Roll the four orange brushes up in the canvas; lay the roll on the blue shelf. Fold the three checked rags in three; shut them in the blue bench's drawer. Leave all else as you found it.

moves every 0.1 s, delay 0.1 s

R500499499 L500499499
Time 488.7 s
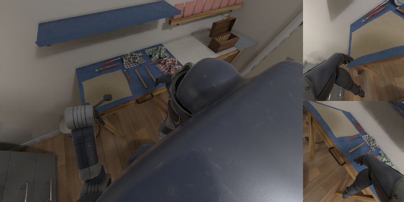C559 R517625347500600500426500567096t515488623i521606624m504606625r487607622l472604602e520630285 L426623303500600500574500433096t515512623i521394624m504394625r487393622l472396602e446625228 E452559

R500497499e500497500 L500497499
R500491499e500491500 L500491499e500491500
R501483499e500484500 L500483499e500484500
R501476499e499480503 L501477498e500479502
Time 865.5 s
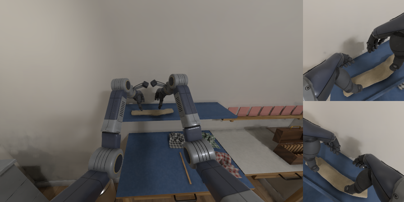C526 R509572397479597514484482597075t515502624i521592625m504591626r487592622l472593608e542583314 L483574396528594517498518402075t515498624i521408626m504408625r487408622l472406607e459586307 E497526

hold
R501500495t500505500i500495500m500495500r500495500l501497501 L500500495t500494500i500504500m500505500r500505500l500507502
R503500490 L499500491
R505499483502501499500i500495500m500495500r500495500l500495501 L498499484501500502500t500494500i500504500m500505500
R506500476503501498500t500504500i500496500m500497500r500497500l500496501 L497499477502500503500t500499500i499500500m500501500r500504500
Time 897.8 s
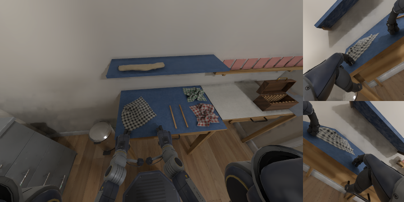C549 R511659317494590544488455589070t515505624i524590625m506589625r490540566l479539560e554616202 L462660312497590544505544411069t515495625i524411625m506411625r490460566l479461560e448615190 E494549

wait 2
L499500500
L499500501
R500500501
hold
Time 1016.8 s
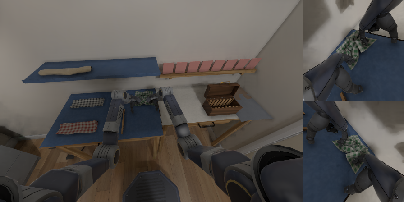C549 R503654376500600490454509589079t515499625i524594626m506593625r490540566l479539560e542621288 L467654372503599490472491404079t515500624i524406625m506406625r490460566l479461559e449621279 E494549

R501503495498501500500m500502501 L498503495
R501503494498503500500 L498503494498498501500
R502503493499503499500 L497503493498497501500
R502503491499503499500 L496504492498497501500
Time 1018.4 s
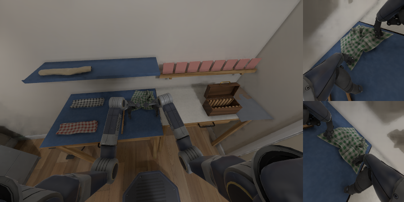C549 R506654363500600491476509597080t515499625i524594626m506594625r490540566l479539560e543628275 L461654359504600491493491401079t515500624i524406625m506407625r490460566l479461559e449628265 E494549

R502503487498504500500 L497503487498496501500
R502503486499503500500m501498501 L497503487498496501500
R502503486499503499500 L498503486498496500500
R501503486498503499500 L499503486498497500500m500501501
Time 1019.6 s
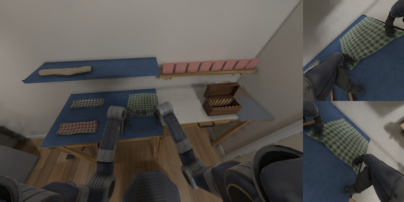C549 R507654348500600491487508599080t515499625i524594626m506595625r490540566l479539560e546631263 L460654343503600491506491401080t515500624i524406625m506405625r490460566l479461559e447632251 E494549

R502503485 L501503485m500502501
R502503485 L502503485
R501503485 L502503485
R501503485m500498500 L501503484
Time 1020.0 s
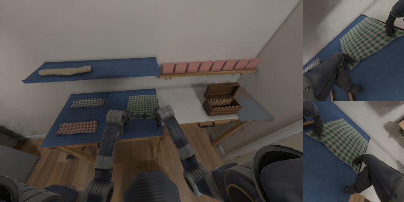C549 R508654342500600491487508599080t515499625i524594626m506595625r490540566l479539560e547632258 L460654338503600492506491401080t515500624i524406625m506405625r490460566l479461559e446633246 E494549

R502503486 L501503484
R502503486499500500500 L501503484
R502503486 L501503484499500500500
R502503486 L501503485m499503501
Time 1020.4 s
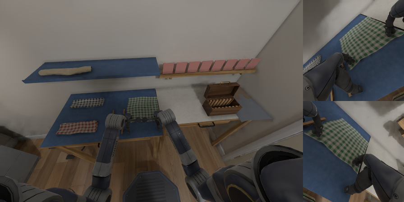C549 R508654338500600492487508599080t515499625i524594626m506594625r490540566l479539560e548633254 L461654333503600492506491401080t515500624i524406625m507405625r490460566l479461559e445633242 E494549

R501502486 L501503486
R501502487 L501503487
R501503489 L501503488
R501503490 L501504489
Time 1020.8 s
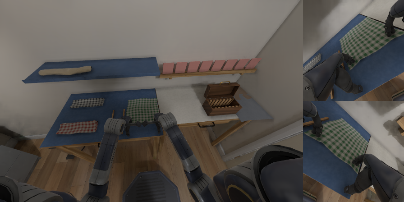C549 R509654332500600492487508599080t515499625i524594626m506595625r490540566l479539560e550633249 L461654327503600492506492400080t515500624i524406625m506405625r490460566l479461559e444633236 E494549

R501503491m501498501 L501504490
R501503492 L501504491m500503501
R501503494 L501504493
R501503495m500497501 L500503494
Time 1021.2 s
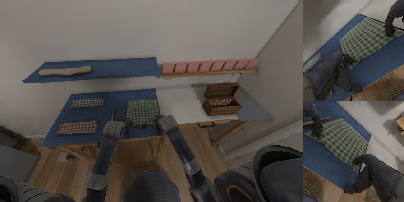C549 R509654330500600492487508599080t515499625i524594626m507595625r490540566l479539560e551633247 L462654325503600493506492400080t515500624i524406625m506405625r490460566l479461559e443633233 E494549

R500503496 Lm501503500
R500503496 L500504496
hold
Rm499497501
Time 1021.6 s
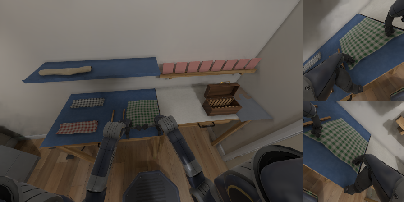C549 R509654329500600492487508599080t515499625i524594626m507595625r490540566l479539560e551633247 L462654324503600492506492400079t515500624i524406625m507406625r490460566l479461559e443633232 E494549

Lm500502501
Rt500503500i500497500m500494501 L500503498t500494501i500504500m500506501
Rt500511500i500489500m500488500 Lt500486500i500512500m500513500
Rt500511500 Lt500487500
Rt500510500i500490500m500489500 Lt500499500i499500500m500502500
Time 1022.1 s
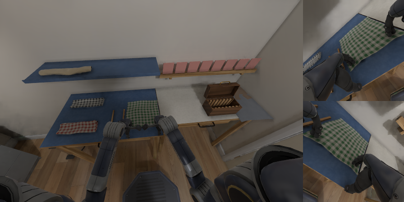C549 R509654329500600492487508599066t515506625i524587626m506588625r490540566l479539560e551633247 L462654324503600492506492401062t515491624i524414626m507414625r490460566l479461559e443633233 E494549

Rt500503500i500496500m500495500 Lt500496500i500503500m499502500
Rt500503500i500496500m500496500 Lt500498500m500503501
Rt500499500i500499500m500499500 Li500505500m500504501
Rt500504500i500497500m500497500r500500499l500500499 Lt500501500i500501500m500500501
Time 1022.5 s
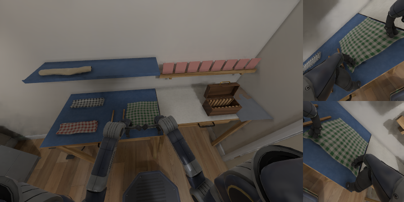C549 R509654329500600492487508599054t515512625i524581626m506580625r490540566l479539560e551633247 L462654324503600492506492401053t515487624i524418625m507419625r490460566l479461559e443633233 E494549

Rt500502500i500498500m500499500r500501500 Lt501494500i500503500m500503500
Rt500505500i500497500m500497500r500500499 Lt500499500m500501500
Rt500500499i500499500m500500501r500500501 Lt500495500i500503500m500503500
Rl500500501 Lt500502500m499500500
Rt500499500m500501500 L500502497
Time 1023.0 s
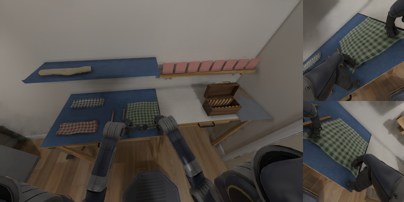C549 R509654329500600491487508599049t515515624i524579626m506579625r490540566l479539559e551633247 L462654323503600492506492401048t515483624i524420625m507421625r490460566l479461559e443633233 E494549

R501502496 L500502495
R501502493r500500499 L501502493t500501500
R501502490 L501503491m500500501
R501502489i500500499 L501503489
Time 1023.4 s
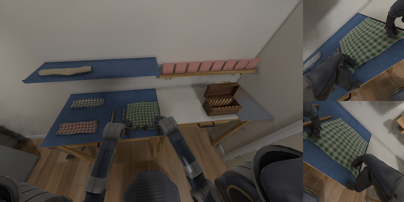C549 R509654327500600491487508599050t515515624i524579626m506580625r490540566l478539560e552633245 L462654322504600492506492401050t515486624i524420625m506420625r490460566l479461559e443632231 E494549

R501502489 L501503488i500502500
R501502489 L501503488m500501501
R501502489 L501503488
R501502489i500500501 L501503488
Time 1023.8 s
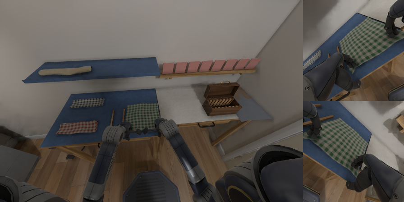C549 R510654323500600491487508599050t515515624i524579625m506580625r490540566l478539560e553632241 L463654317503600492506492401049t515486624i524422625m506421625r490460566l479461559e441632227 E494549

R501502488 L501503487
R502502487 L501503486
R502502486m499500501 L501503486i501500500
R502503486 L501503486
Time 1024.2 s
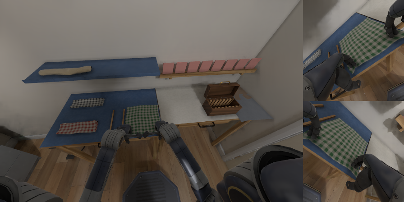C549 R510654318500600492487508599051t515515624i524580626m506580625r490540566l478539560e555632237 L463654313503600492506492401049t515486624i524422625m506421625r490460566l479461559e440631222 E494549

R501503486i500498500m500499501 L501503485i500499500
R501503486 L501503485
R502503487 L502503486
R502503488 L502503488
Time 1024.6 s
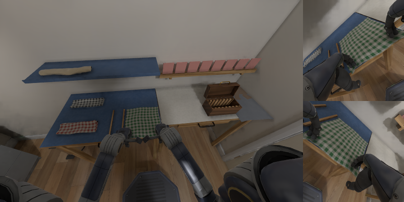C549 R510654314500600492487508599050t515515624i524579626m506580625r490540566l478539560e556631234 L463654308503600492506492401050t515486624i524421625m506421625r490460566l479461559e438630218 E494549

R501503491 L501503491
R501503493 L500503494
Ri500501500
hold
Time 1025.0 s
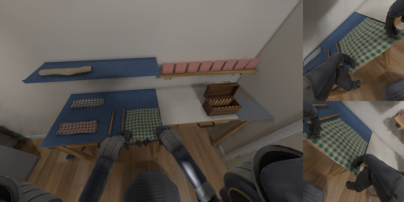C549 R511654311500600492487508599050t515515624i524579626m506580625r490540566l478539560e558630231 L464654305503600492506492401050t515486624i524421625m506421625r490460566l479461559e437629215 E494549

Lm500499500
hold
R500503498500501500500t500504500i500496500m500495500 L500503498500499500500t500496500i500504500m500504500
R500503498506501500500t500507500i500492500m500492500 L500504498506499502500t500492500i500508500m500508500
R501504498512500500500t500505499i500497499m500497499l500500499 L500504498512500503500t500495500i500503500m500502500
R501502497515500501500t500502500i500497500m500497500 L499503497515500502500t500498500i500503500m500502500
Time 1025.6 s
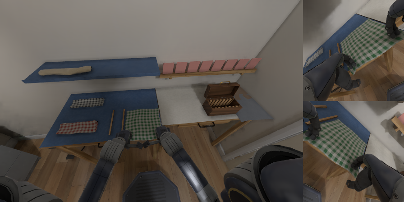C549 R511655311500600502487498599039t515520624i524573625m506574625r490540566l478539560e561628225 L464655306501600502507502400039t515480624i524425625m506426625r490460566l479461559e435626209 E494549

R500501498516500502500t500503500i500495500m500495500 L499502498516500502500t500496500i500505500m500504500
R500502499517500502500i500496500m500496500l501500500 L500501500516500502500
R501503500517500502500t500504500i500496500m500496500 L500502501516500501500t500496500i500505500m500504500e492484477
R500503500516500502500m500499500 L500503500517500501500t500495499
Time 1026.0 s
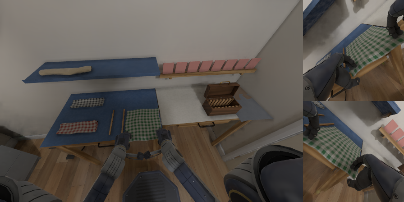C549 R511656312498597524487476596033t515522624i524570625m506570625r490540566l479539559e566623216 L463656307499597523506523403032t515477625i524430625m506430625r490460566l479461559e431621200 E494549

R500503500516501502500t500508498i499495499m500496499r500501498l500501499 L500503500517500502500t500498500m500501500
R501503499516501502500t500501500i500499500m500499500r500500501l500501500 L500503499516500502500t500495499i499503499m500502499e512487480
R501504498515500501500i500501500r500500501l500500501 L501504498515500501500t500501500i499500500m500501500e510489485
R500504498515500501500 L501505498515500501500i500499500e500493493
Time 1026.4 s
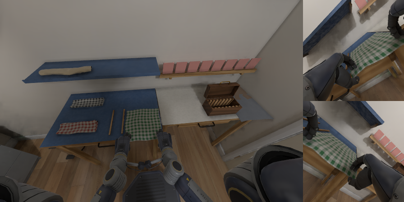C549 R511656313496589546489454588025t515527624i523567625m506567625r490540566l479540559e568617207 L463657307496589546506546412025t515472624i523433625m506432624r490460566l479461559e433614191 E494549

R500504499515500502500 L500505499515500502500e487498502
R500505500516500502500 L500504500516500502500
R500504500517500502500 L500503501517500501500
R500503500517500502500 L500503501517500501500
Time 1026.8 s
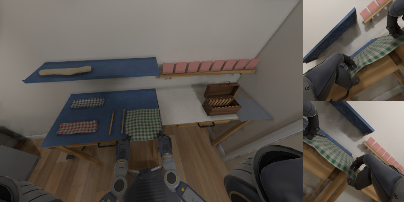C549 R511659312493573568490432572028t515525624i524568625m506568625r490540566l479539560e574616209 L463659308494573568504568427028t515475624i524432625m506432625r490460566l479461559e425613193 E494549

R500503501516500502500 L500503502516500502500
R500504500516500502500 L501503501516500502500
R500504500516500501500 L500503501516500501500
R500502500511500501500 L500503500511500501500
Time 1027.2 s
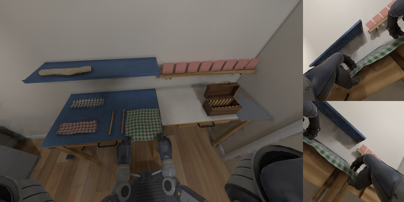C549 R511659313491554584491416553028t515525624i524569625m506568625r490540566l479539560e576620218 L463659309493554584502584446028t515475624i524432625m506432625r490460566l479461559e420618201 E494549

R500501500
R500500500501501500500 L500500500501500500500
hold
R500500500500500500500
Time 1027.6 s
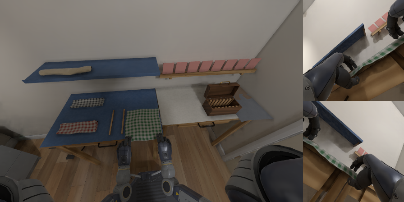C549 R510659313491550586492413549028t515525624i524568625m506568625r490540566l479539560e576621219 L463660309493550586501587450028t515475624i524432625m506432625r490460566l479461559e421619202 E494549

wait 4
R500501500 L500501500
hold
hold
R500500502507500501500t500501500i500499500m500499500 L500500502507499501500t500499500i500501500m500501500
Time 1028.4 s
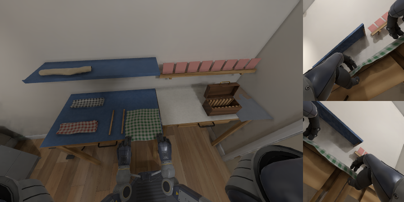C549 R510660313491550586492413549028t515525624i524568625m506568625r490540566l479539560e576621219 L463660309493550586501586450028t515475624i524432625m506432625r490460566l479461559e421619202 E494549

R500499504512500501500t500505500i500496500m500496500 L500500504512499501500t500496500i500505500m500504500
R499498503509500501500i500496500 L500499503510500501500m500504500
R499498501505500501500t500504500i500495500m500495500 L500497501t500496500i500505500m500504500
R500498500t500504500i500495500m500495500 L500497500501500500500t500497500i500505500m500504500
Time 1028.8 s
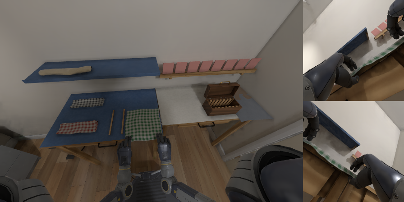C549 R510659315490538592493407537019t516530624i524564625m506564625r490540566l479539560e574624223 L463659310492538592500592462019t515471624i524437625m506436625r490460566l479461559e422622206 E494549

R500498499i500495500m500495500 L500497499t500497500i500505500m500504500
R500497499499500499500t499504500i500495500m500495500 Lt500497500i500505500m500504500
R500497499498500499500t499504500i500495500m500495500 L500498499498500500500t500497500i500505500m500504500
R501498499498500500500t500504500i500495500m500495500 L500498499t499497500i500505500m500504500e501497494
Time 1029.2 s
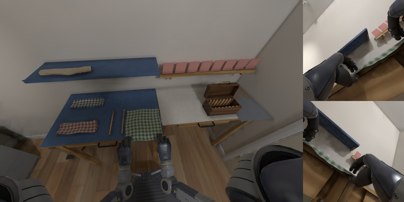C549 R510658315491539592493408538008t515534624i524558625m506557625r490540566l479539560e574623222 L463658310492539592501592461010t516467624i524443626m506441625r490460566l479461559e421621206 E494549

R501499499498500500500t500504500i500495500m500495500 L501498499498500500500t499497500i500505500m500505500
Rt500504500i500495500m500495500 Lt500496500i500506500m500505500
Rt500504500i500494500m500495500 Lt500496500i500506499m500505500
Rt500505500i500494499m500495500 Lt500496500i500507498m500505500
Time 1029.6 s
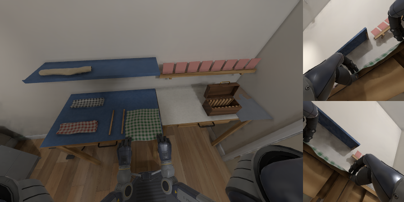C549 R510657315491541591493409540000t515538625i524553626m506552626r490540566l479539560e575623222 L463658310492541591501591459002t515464624i524447626m506446625r490460566l479461559e422621205 E494549

Rt500506500i499494499m500494500 Lt500496500m500505500
R499501500t500508499i499497499m500495499 Lt500495500i499501500m500506500
Rt500508498i498495499m499496498 Lt500494500
Rt501514495i498493497m499492495r500500498l500500498 Lt500492500m500502499
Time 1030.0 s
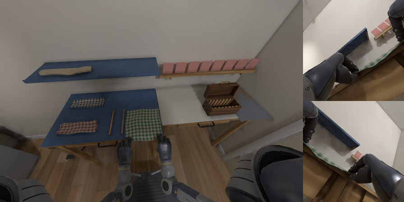C549 R510657315491540591493408540000t515538626i524551626m507551627r490540566l479539560e575623222 L463657310492540591501591459000t515462626i524449626m507449627r490460566l479461559e422621205 E494549

Rt501520493i497490496m498489494r500500497l501500497 Lt500491499
Rt501520492i497489496r500500497 Lt501492497i499505498m499507497
Rm499489494r500500497l501501497 Lt501485495i498509497m498511496r500500498l500499498
R501502500499500500500r500500497 Lt502479492i497512495m498513493r500500497l501500497
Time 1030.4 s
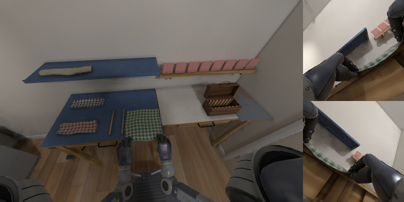C549 R510657315491540591493408539000t516541625i525550626m505549626r490540563l479539557e575623222 L464657310492540591501591459000t515460626i525450626m507449627r490460565l478461559e422621205 E494549

Rr500500497l500500498 Lm498513493l501499497
Rr500500497l500500498 Lr500500497l501499497
Rl500500498 Li495510496r500500497
Rr500501497l500501498 Ll500500498
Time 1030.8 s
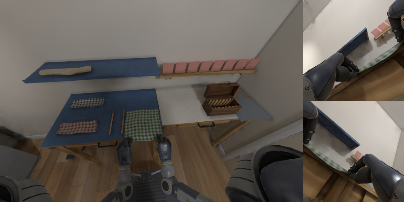C549 R510657315490540591493409540000t517541625i525551626m508550626r490540559l479540554e575623222 L464657310492540591500591460000t513459625i526452625m501450626r490460561l479460555e422621205 E494549

R500502501l500501498 Lr500499497l500500498
Ll500500498
R500501500r499501499l500501499 L499501501499500500500r500499497l500499498
R500500500498500499500l500501499 L498500501498500499500l500499498
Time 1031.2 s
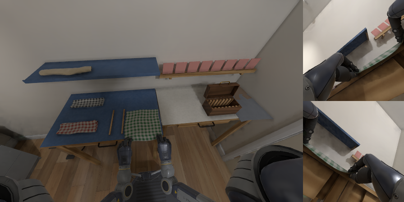C549 R510657315491540591493409540000t517541625i525550626m508550626r490541557l478541552e575623222 L464657310492540591500591459000t513459625i525452625m502451626r490459558l479460553e422621205 E494549

R501498500497500499500r500501499 L498498500497500499500r500499498
R501495500496500500500r500501499 L498495499496500500500t504480493l500499499
R501492500494500500500r500502499e502494488 L499493500494500500500r500499499
R501491500492500499500 L499491500492500499500
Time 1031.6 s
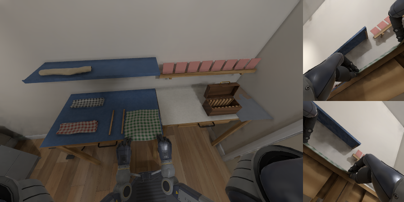C549 R510655314491545589492411545000t516540625i525550626m508550626r490542556l478542551e576622220 L463656310492546589501589454000t513458625i525452625m502451626r490458556l478458551e421619203 E494549

R501489501490500499500 L499489501490500499500
R500488503489500499500 L499488503489500499500
R500488505487500498500 L499488505487500499500
R500488507486500498500 L498488507486500499500
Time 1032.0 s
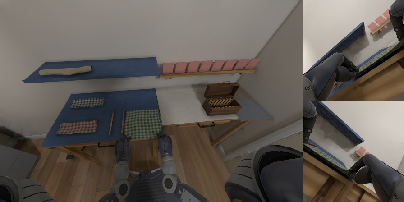C549 R510651315492562578491421561000t517541625i525550626m508550626r490543556l478542551e575617212 L463651311493562578502578438000t513458625i525451625m502451626r490458556l478458551e422615195 E494549

R500489508485500499500 L498489508485500498500
R500490508485500499500 L499491508485499498500e540497484
R500491508487500499500 L499492507487500499500
R500492508490500499500e474502492 L498491508490500499500
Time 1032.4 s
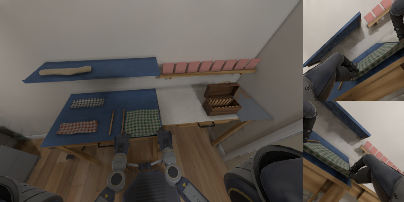C549 R510647318493578563490437577000t517541625i525550626m508550626r490543556l478542551e566616205 L462648314495578563505563422000t513458625i525451625m502451626r490458556l478458551e438613189 E494549

R500493509490500499500e479506500 L498491509491500499500
R500493511488501498500e488512514 L497493511488500499500
R499494512485500498500e495518527 L497495512484500499500
R499496512483500498500 L499496512483500498500
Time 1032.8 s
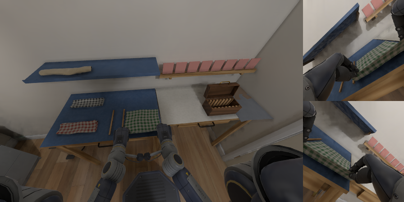C549 R510644323495588548489452587000t517541625i525550626m508550626r490543556l478542551e560621211 L462644318496588548506548412000t514458625i525451625m502451626r490458556l478458551e437620198 E494549

R499498512483500498500 L500497511483500498500
R499498512483499498500 L500498512483500499500
R499498512483499498500 L500498512483501499500
R499498512483500498500 L499498512483501498500
